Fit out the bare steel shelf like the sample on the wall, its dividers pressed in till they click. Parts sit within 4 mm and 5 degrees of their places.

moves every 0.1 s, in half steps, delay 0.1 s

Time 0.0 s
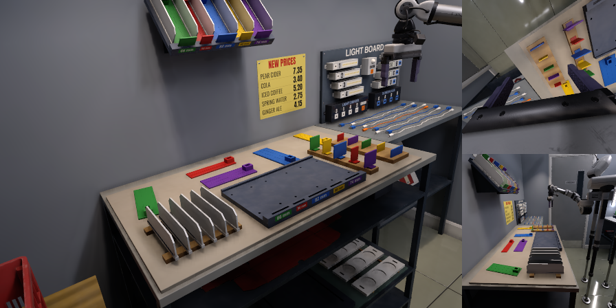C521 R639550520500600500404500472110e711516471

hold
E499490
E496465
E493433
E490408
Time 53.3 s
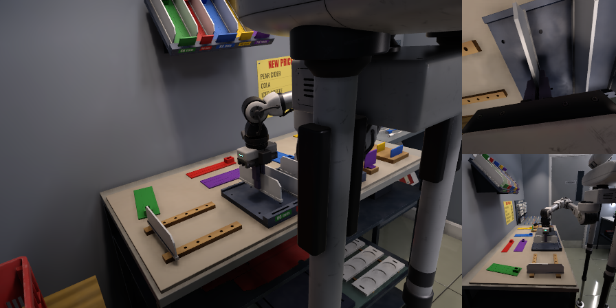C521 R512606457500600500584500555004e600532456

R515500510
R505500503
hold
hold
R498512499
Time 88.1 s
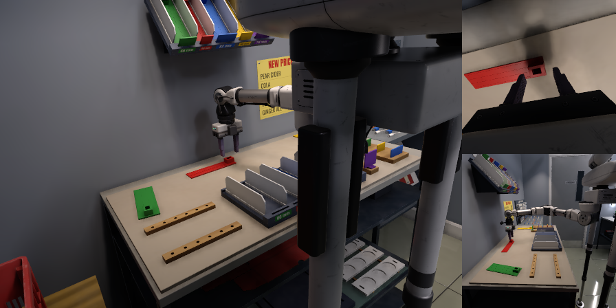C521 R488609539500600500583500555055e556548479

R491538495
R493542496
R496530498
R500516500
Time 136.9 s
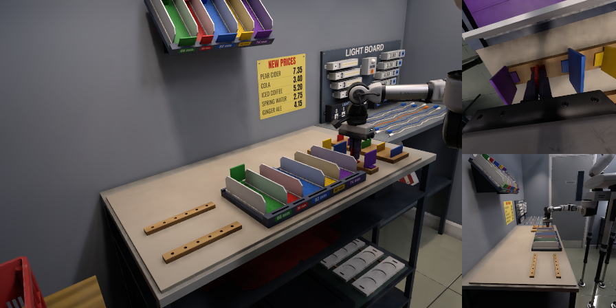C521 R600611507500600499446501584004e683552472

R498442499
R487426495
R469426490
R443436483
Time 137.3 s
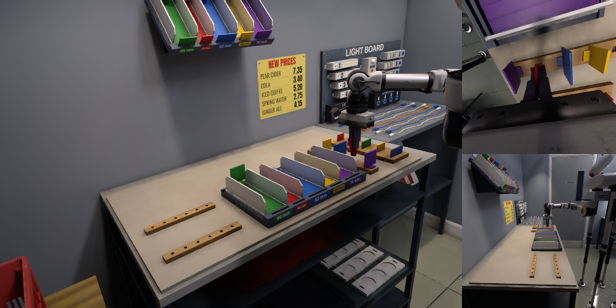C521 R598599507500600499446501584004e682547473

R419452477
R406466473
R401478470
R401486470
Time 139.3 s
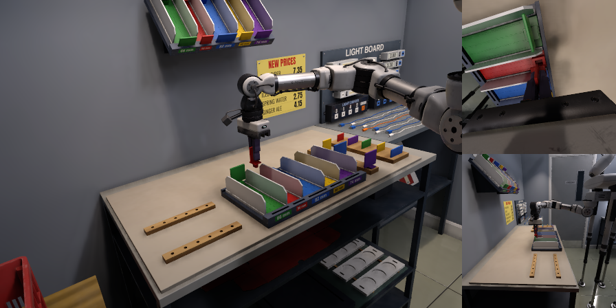C521 R510597481501600500445500584004e599539491

R500516500
hold
hold
hold
R500504500
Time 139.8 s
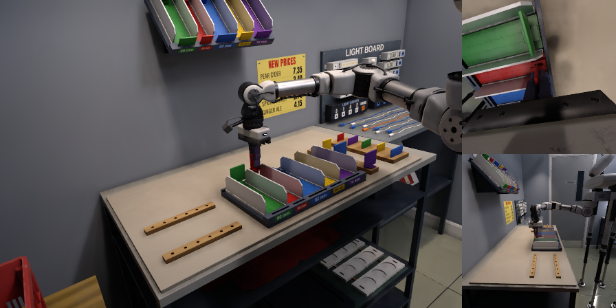C521 R510599481501600500445500584004e599540492

R498508499
R498512499
R498512499
R500510500
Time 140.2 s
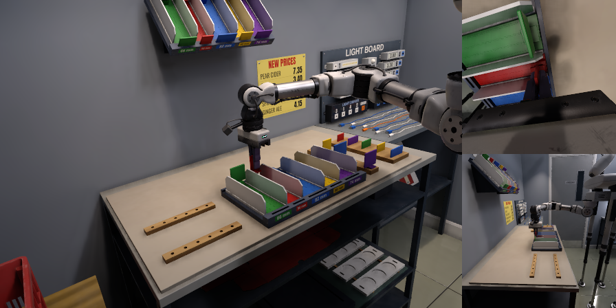C521 R510601481501600500445500584004e599541492

R500510500
R500512500
R500516500
R500498500
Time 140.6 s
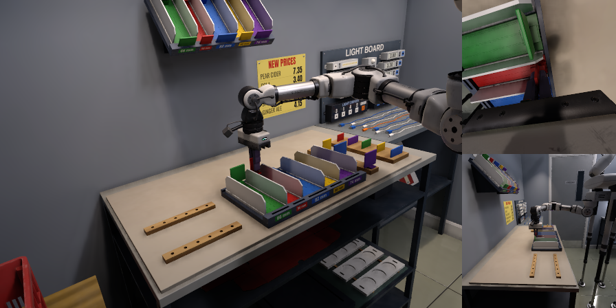C521 R510603481501600500445500584004e599542492

R500486500
hold
hold
hold
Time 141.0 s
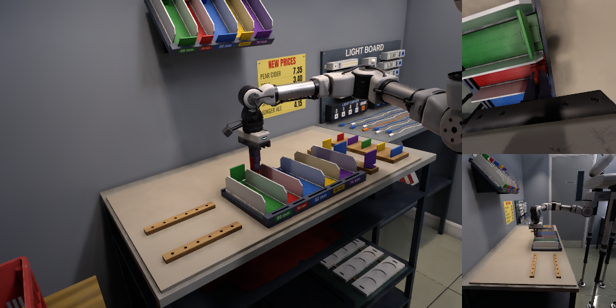C521 R510602481501600500445500584004e599542492

hold
hold
R500504500
R500506500
R501508498
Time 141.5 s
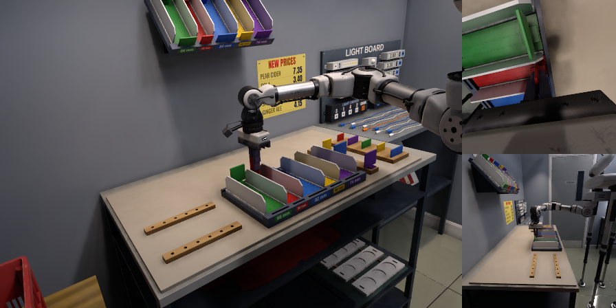C521 R510602481501600500445500584004e599542492

R501508498
R500508500
R500506500
R500506500
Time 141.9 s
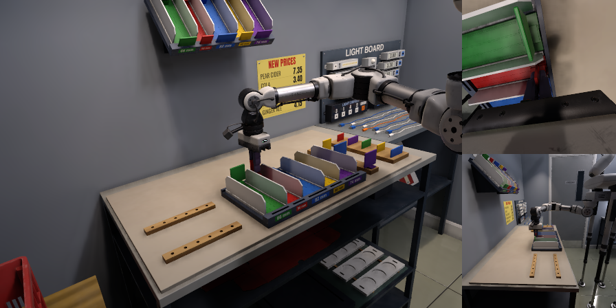C521 R510604481501600500445500584004e599542492

R500508500
R500508500
R500508500
R500508500
hold
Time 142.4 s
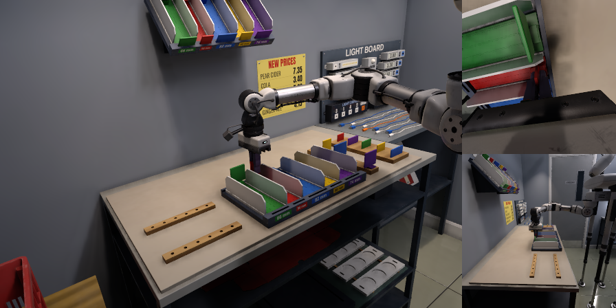C521 R510605481500600500445500584004e599543492

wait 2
R502508501
hold
R501508498
R499508497
R498508499
R497508501
R499508502
hold
R501508503
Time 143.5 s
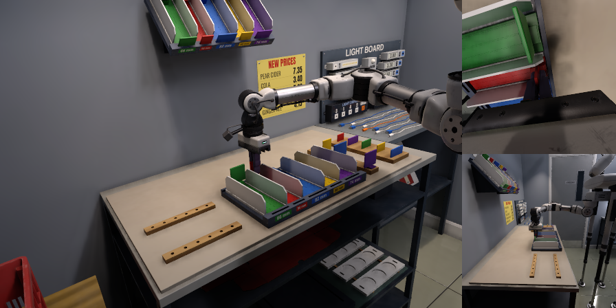C521 R510605481500600500445500584004e599543492

R503508504
R504508505
R505508503
R504508500
R505508498
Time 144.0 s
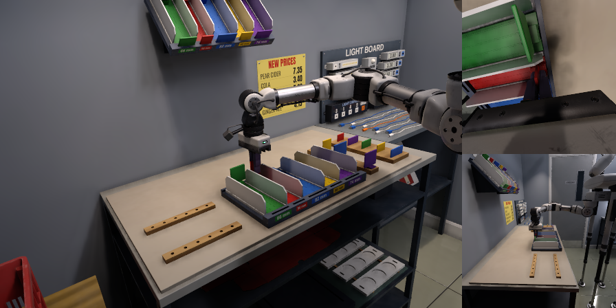C521 R510605481500600500445500584004e599543492

hold
R502508496
R500508496498500499500
R497508496
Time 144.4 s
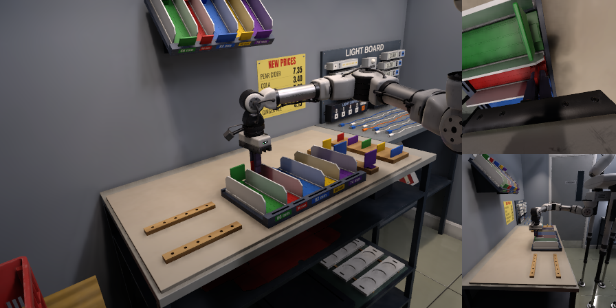C521 R510605481500600500445500584004e600543492

R496508495
R496508495
R495506497
R494508499
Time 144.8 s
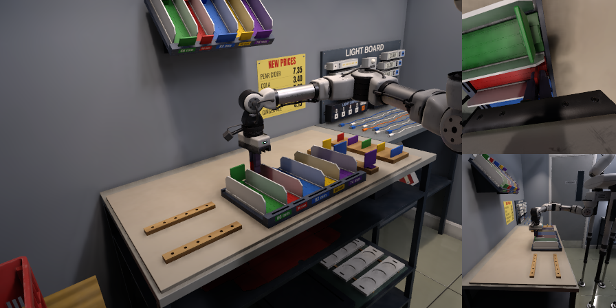C521 R510605481501600500445500584004e599543492

hold
R495508502
R493508505
R494508506
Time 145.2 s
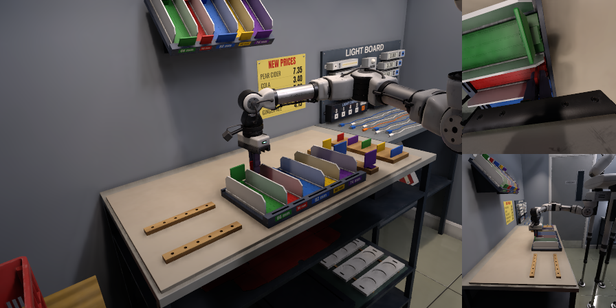C521 R509605481501600500445501584004e598543492

hold
R498508504
hold
R502508505
hold
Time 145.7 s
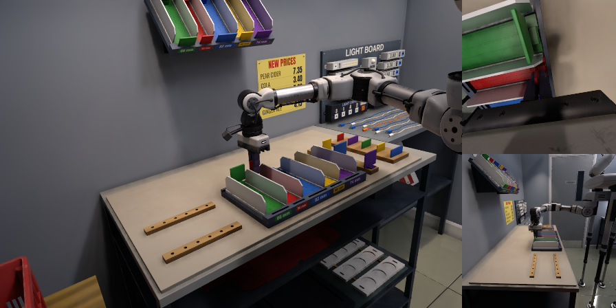C521 R509605481501600500445501584004e598543492

R503508506
R507508508
R508508506
R507508504
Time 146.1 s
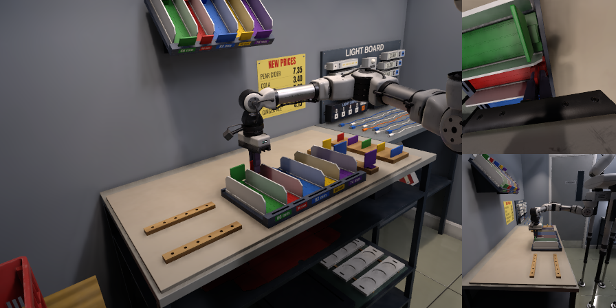C521 R510605482500600499445500584004e600543492

hold
R506508501
R510508498
R508508498
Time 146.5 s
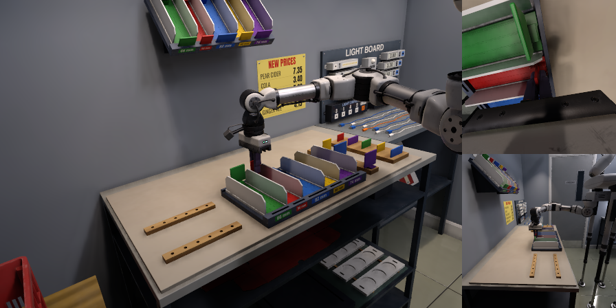C521 R510605482499600499445500584004e600543492

R508508498
R506508497
hold
R505508496
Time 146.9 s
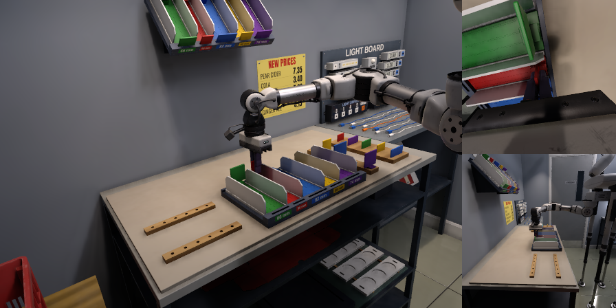C521 R510605481499600500445500584004e600543492

R503508495
R504508493
R502508492
R498508490
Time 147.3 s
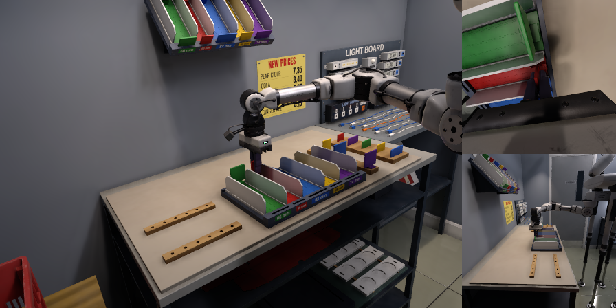C521 R510605481500600501445499584004e600543492

R497508489
R497508489
R498508492
R497508494498498499500
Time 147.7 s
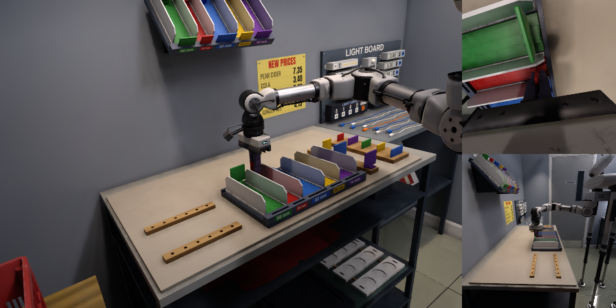C521 R510605481500600501445499584004e599543492

R499508497
R498508499497496501500
R499508502
R498508504
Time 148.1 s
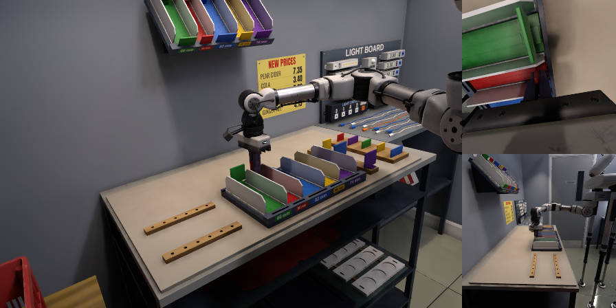C521 R510605481500600500444500583004e599543492

R500508504500500500500
R499508502
hold
R497508501
R498508504
R497508505
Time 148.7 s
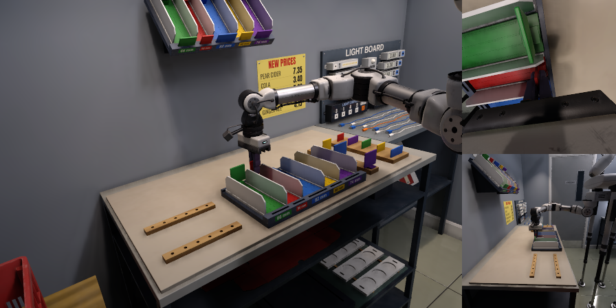C521 R509605481501600500444500583004e599543492

R495508504
hold
R497508505
R499508506
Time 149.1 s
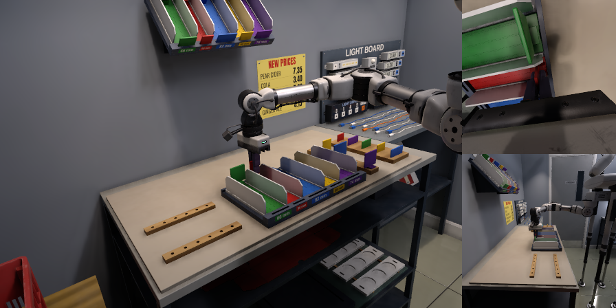C521 R509605481501600500444500583004e598543492

hold
R498508508
R499508511
R501508512
R502508513
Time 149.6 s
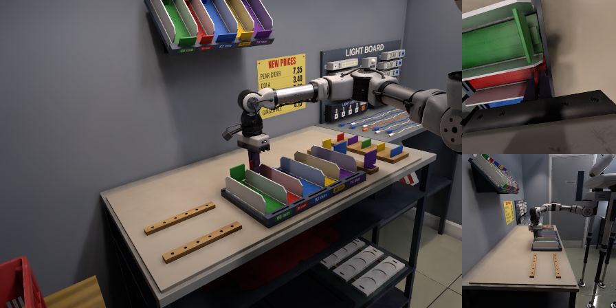C521 R509605481501600499444501583004e598543492

R504508514502502501500
R507508513
R497502501500500500500
hold
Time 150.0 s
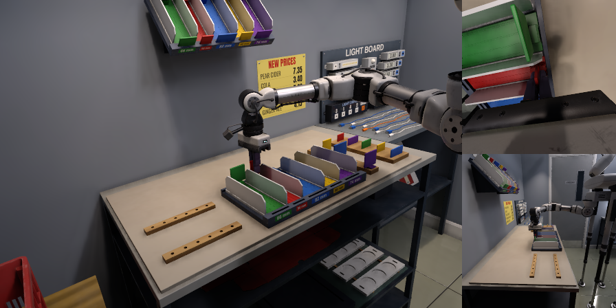C521 R510605482500600498444502583004e599544492

hold
hold
hold
R500500500500500500500
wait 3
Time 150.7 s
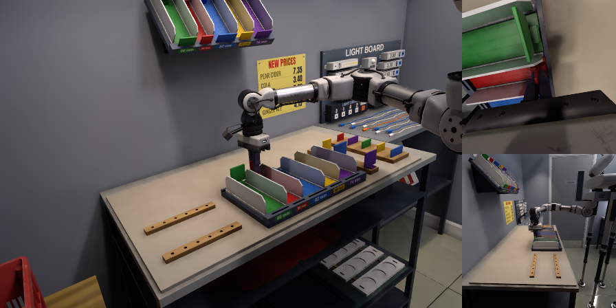C521 R509605481501600498444502583004e599543492

R500500500500500500514
hold
hold
hold
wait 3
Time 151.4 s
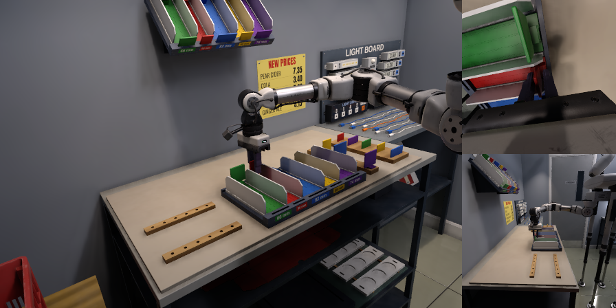C521 R509605481501600498444502583018e599543492

hold
R499480502
R497458501502498501500
R498444499
R503444499500500500500
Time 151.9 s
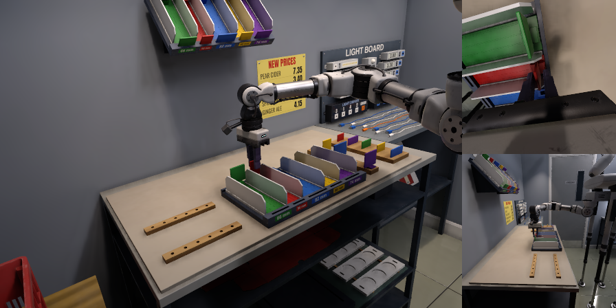C521 R509599482500600499443501582018e599541492

R512456507
R526472514500500500506
R552484525
R574492535
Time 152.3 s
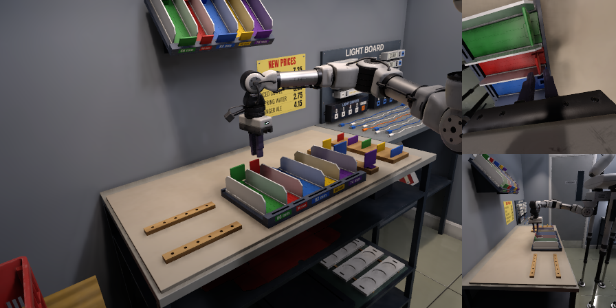C521 R513590484500600499443501582018e602536492

R587500542
R590504543500502500500
R590506543
R591508542
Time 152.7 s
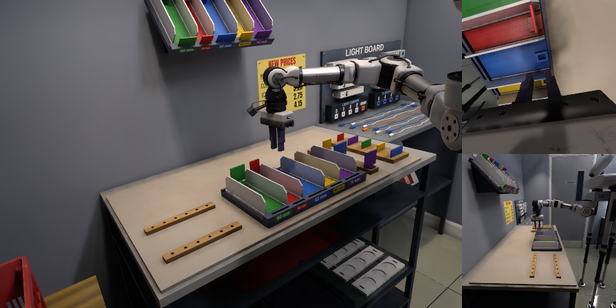C521 R532590492500600499444501583024e620536494

R593510543501500498500
R592512544
R592512544
R590512543
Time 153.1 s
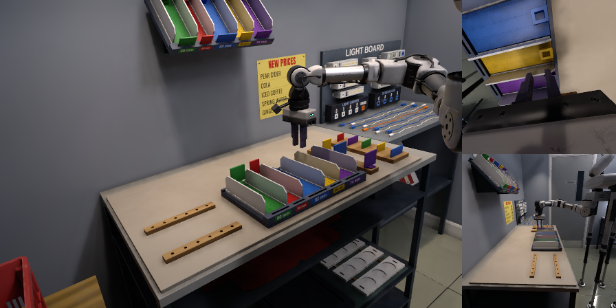C521 R552593502500600499444501583024e639537493

R590512543
R590512543500502500500
R592512544
R590510543
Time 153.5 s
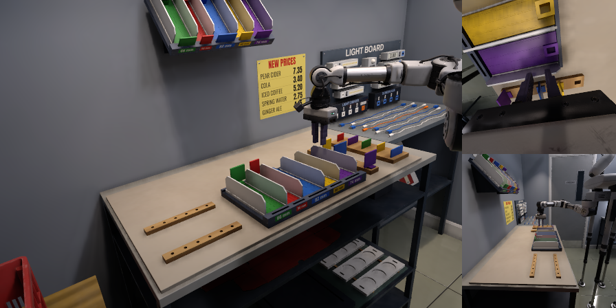C521 R571595511500600499445500583024e656540488

R583510540503500499500
R573510534
R552508525
R532506517
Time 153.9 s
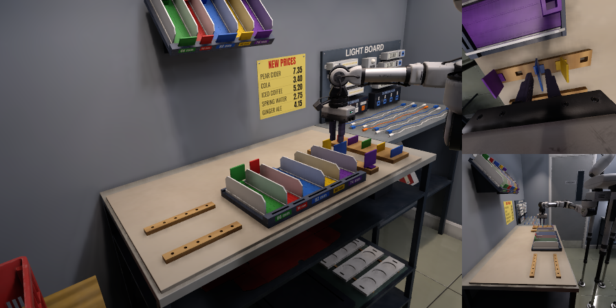C521 R589597519500600500445500583024e670542481

R514504508
hold
hold
R500520500
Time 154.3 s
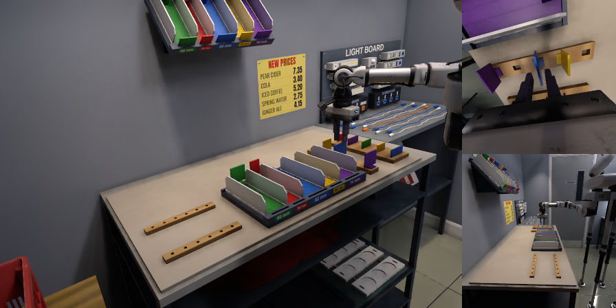C521 R591598520500600500445500583024e672542480

R500540500498502499500
R500550500e497532505
R499550502
R500540500
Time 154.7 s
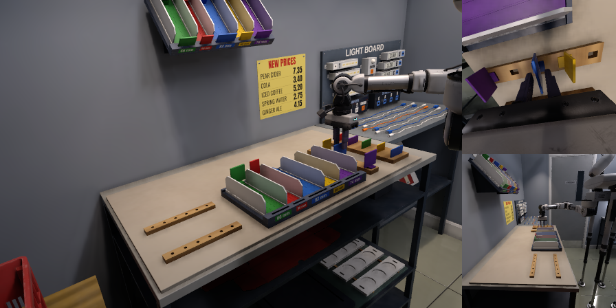C521 R591606520500600499445501584024e672546480

R500526500
R500514500
hold
hold
